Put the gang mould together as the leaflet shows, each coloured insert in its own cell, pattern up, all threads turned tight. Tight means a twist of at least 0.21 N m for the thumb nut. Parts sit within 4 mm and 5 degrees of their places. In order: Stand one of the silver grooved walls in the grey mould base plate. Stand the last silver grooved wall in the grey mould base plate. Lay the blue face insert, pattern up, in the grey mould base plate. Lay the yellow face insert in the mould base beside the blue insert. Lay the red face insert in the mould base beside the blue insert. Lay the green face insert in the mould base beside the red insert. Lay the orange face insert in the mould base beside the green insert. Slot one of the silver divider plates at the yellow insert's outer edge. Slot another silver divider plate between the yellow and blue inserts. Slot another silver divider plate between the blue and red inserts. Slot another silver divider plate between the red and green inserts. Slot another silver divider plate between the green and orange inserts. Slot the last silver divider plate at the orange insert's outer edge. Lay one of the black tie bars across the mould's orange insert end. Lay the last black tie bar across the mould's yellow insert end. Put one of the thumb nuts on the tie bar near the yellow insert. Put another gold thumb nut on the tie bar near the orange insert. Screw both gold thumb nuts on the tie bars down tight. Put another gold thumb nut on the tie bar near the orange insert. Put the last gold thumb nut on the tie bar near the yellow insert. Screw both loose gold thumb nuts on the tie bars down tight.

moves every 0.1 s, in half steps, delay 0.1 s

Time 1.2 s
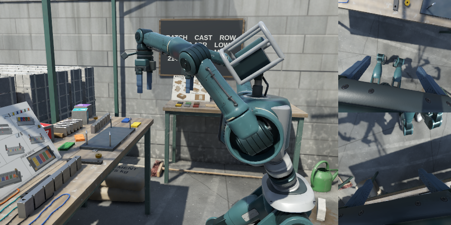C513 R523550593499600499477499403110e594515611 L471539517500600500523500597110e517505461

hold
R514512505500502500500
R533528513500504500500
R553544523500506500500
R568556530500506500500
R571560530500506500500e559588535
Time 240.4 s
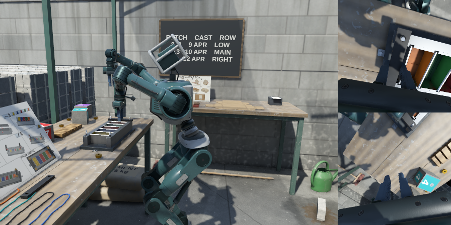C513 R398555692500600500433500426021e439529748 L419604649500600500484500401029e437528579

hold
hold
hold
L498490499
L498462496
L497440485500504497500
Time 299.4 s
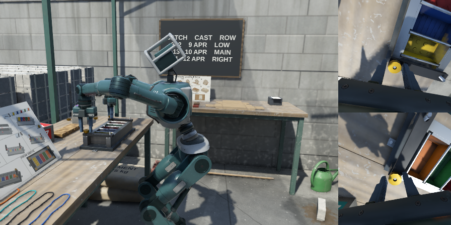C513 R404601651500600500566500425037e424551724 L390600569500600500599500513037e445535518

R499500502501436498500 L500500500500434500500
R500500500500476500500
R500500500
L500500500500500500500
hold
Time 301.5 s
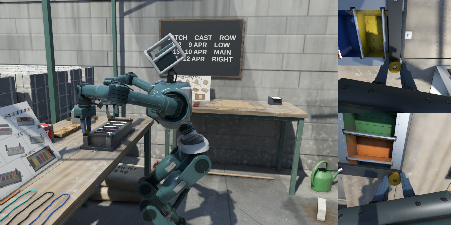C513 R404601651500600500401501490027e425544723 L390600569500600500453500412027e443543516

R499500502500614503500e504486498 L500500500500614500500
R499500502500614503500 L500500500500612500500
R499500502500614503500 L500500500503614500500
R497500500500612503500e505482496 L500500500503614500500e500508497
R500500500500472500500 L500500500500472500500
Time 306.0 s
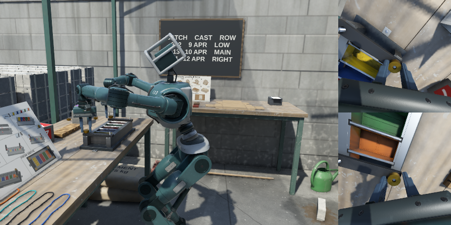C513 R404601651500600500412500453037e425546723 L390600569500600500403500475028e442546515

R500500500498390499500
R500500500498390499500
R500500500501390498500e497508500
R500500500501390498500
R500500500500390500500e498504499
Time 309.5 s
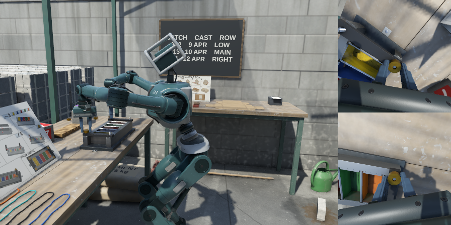C513 R404601651500600499472501596029e427541723 L390600569500600500403500475028e442546515

hold
hold
hold
R500500500502502501490 L500500500500502500490
R500500500502506501500 L500500500500506500500
R500500500500508500500 L500500500500508500500
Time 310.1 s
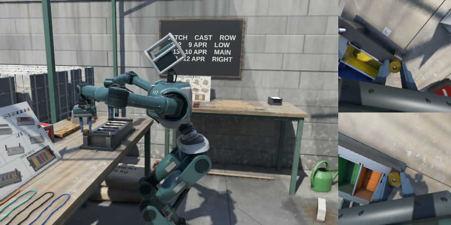C513 R404601651500600500450500587027e426543723 L390600569500600500403500477028e442546515

R500500500500510500500 L500500500500506500500
L500500500500504500500
hold
hold
L500500500500510500500
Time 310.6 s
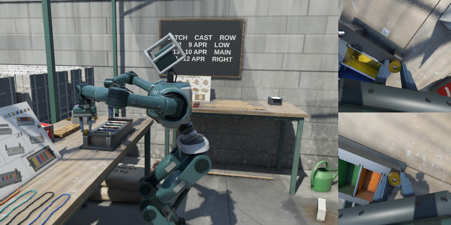C513 R404601651500600500454500589027e426543723 L390600569500600499402500481027e442546515

L500500500500520500500
L500500500500526500500
L500500500500532500500
L500500500500524500500
hold
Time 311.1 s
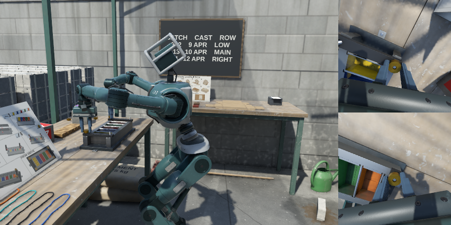C513 R404601651500600500454500589027e426543723 L390600569500600499400500499027e442547515

hold
R500500500500504500517 L500500500500506500517
hold
hold
hold
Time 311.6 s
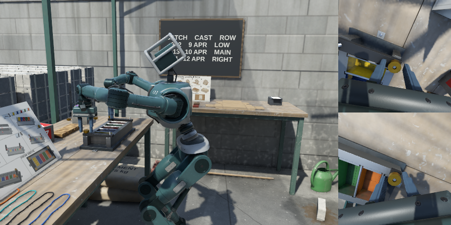C513 R404601651500600500455500589042e426542723 L390600569500600499400500502044e442547515

hold
hold
R500494500 L500494500
R499468502 L502476497500504500500
R497444508 L509456492500514500500
R483436532500508500500 L520442478500534500500
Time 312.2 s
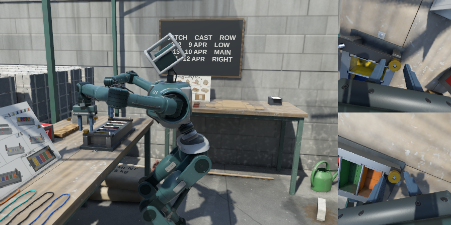C513 R404597651500600500455500589044e427542723 L390596569500600499400500505044e443546515

R466444560500518500500e532488530 L531438463503552500500
R453470580500524500500 L537436455503564500500
R447494591500524500500 L542432452500570500500
R444512595501526498500 L542430452500570500500
R445518594501526498500 L541430451500570500500e545474474
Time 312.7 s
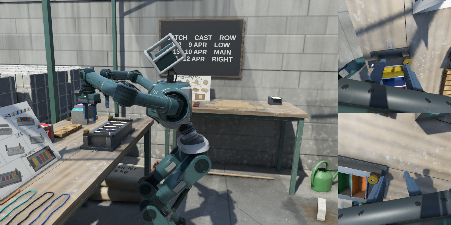C513 R392588670500600499472501596044e434541731 L400579558500600500417500556044e452542507

R446520592502526501500 L541430451500572500500e554456479
R445520594502526501500 L542430452500572500500e556452483
R446520592500526500500 L540434455498566499500e553456488
R446520592500526500500 L536442457498560499500e549460492
R446520592502524501500 L527456468500548500500e539470495
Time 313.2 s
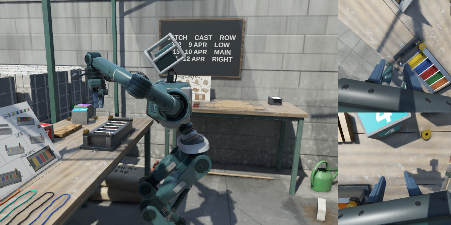C513 R377593696500600499497501600044e439547737 L411560545500600500468500595044e466532502

R445520591502524501500 L517468478500532500500e522484497
R445520591502526501500 L509484489501516498500e508494499
R447524585502524501500
R461528563502518501500
R474532540502512501500
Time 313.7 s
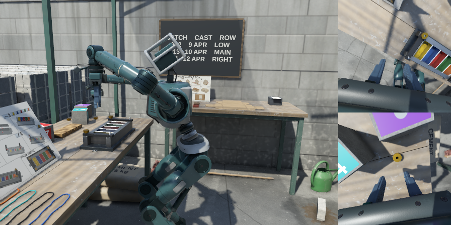C513 R362600722500600500521500598044e436550736 L415554541500600501488499599044e472528501

R485520519
hold
hold
hold
R494520498502500514500
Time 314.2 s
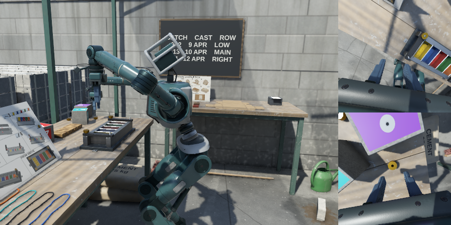C513 R360603724500600501523500597044e435551735 L415554541500600501488499599044e472528501

R488538499505500526500
R488550499507500531500
R487552497507500531500
R492548497504498518500
R498542499
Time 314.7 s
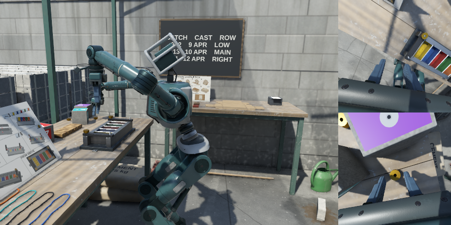C513 R358614724477597505523500597044e442556741 L415554541500600501488499599044e472528501

R500536500
R500528500
R500516500
hold
hold
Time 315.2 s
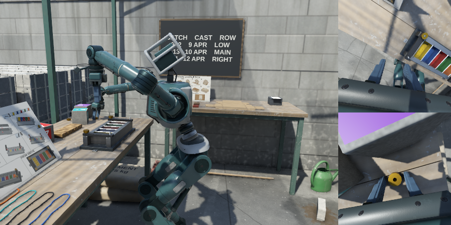C513 R358621724476597505522500597044e442558742 L415554541500600501488499599044e472528501

R500500500
R500504500
R500508500
R500508500e503494500
R500500500
R500500500500500500500
hold
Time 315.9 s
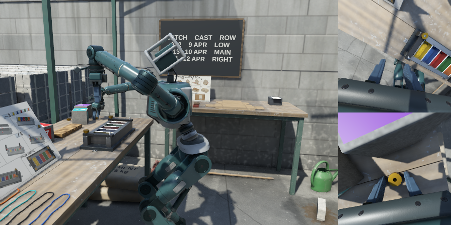C513 R358621724476597505522500597044e442557741 L415554541500600501488499599044e472529501

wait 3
R500500500500500500460
R500500500500500500460
R500500500500500500460
hold
hold
R500498500500500500460
R500498500500500500467
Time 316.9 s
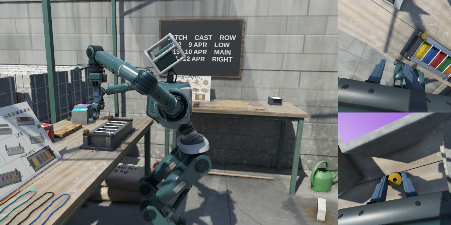C513 R358621724476597505522500597029e442557742 L415554541500600501488499599044e472528501

hold
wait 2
R500494500
R501470498
R508442493500500497500
R522420482499500489500
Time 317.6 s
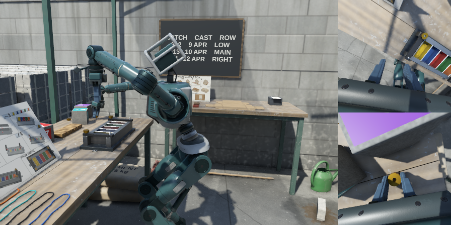C513 R358617723476597505522500597028e443557742 L415554541500600501488499599044e472528501

R536412470496500482500
R547416458494500478500
R553426455494500475500
R546444460496500476500
R533464470496500482500
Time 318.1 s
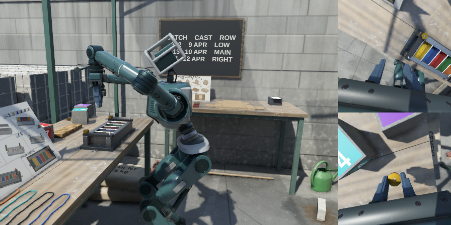C513 R369595714493600501522500597028e442551741 L415554541500600501488499599044e472528501

R518482483497500490500
hold
hold
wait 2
B500500499
B499499494
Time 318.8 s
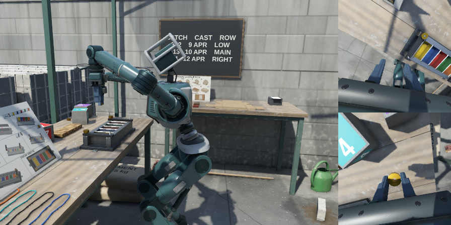C513 R372592711500600500522500597028e441549739 L415554541500600501488499599044e472528501

B497498485
B494496474
B492494463
B490493455
B488492447
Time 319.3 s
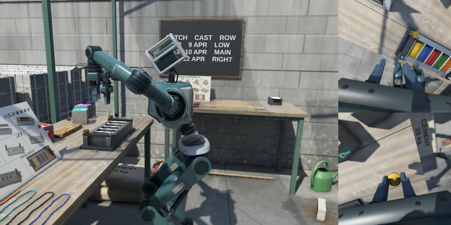C513 R384592726500600500531500595028e452549746 L410554552500600501497499600044e465528505

B487491439
B485490433
B484490428
B483489425
B483489421
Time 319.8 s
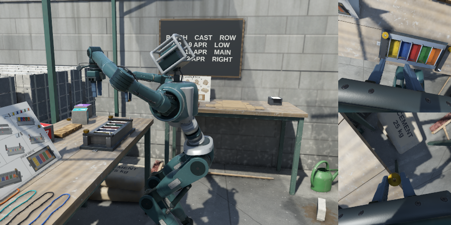C513 R421592758500600500554500584028e490549760 L403554583501600501522499598044e446528524

B483489421
B483489421
B483489424
B484489426
B485490432
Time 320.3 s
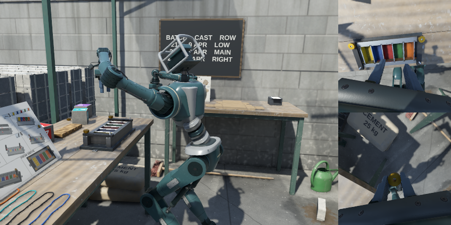C513 R473592784500600500576500565028e541549765 L405554622501600500550499587044e428528553

B486491437
B488492444
B490493452
B492494462
B494496472
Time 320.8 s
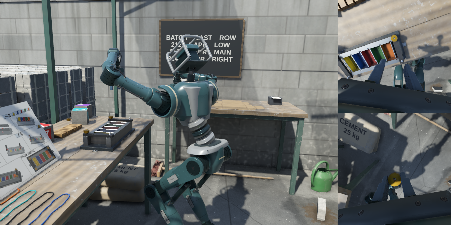C513 R515592792499600500588500547028e579549759 L414554649501600500567499574044e421528578

B496497481
B498499491
B500500494
B503502489
B505503478
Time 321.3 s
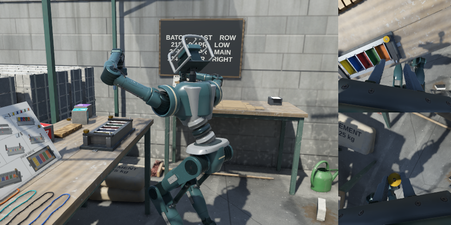C513 R526592792500600500591500542028e590549755 L417554655501600500571499570044e420528585

B507505468
B509506458
B510508450
B512508443
B514509436
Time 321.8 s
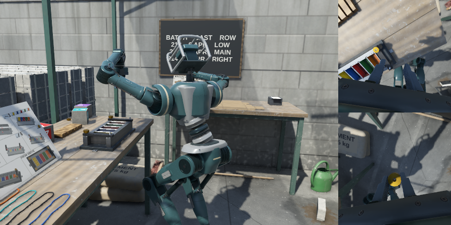C513 R544592793500600500596500528028e601549748 L416554674501600500581499559044e410528601

B515510430
B516511426
B517511423
B517511421
B517511421
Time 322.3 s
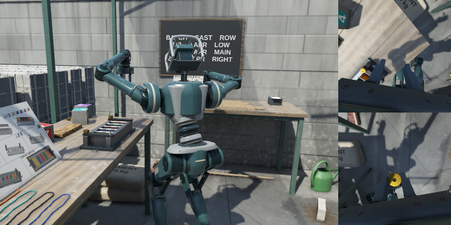C513 R578592788500600500600500500028e619549729 L421554708501600500594499534044e396528639

B517511421
B516511424
B516510428
B515509433
B513509438
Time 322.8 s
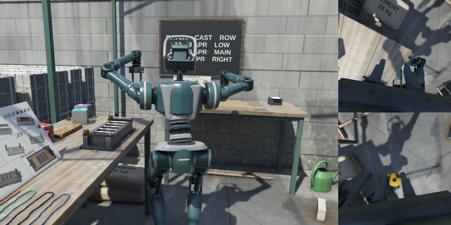C513 R610592772500600501596500471028e633549703 L437554740501600500600499506044e394528682

B512508444
B510507452
B508506462
B506505471
B504503481
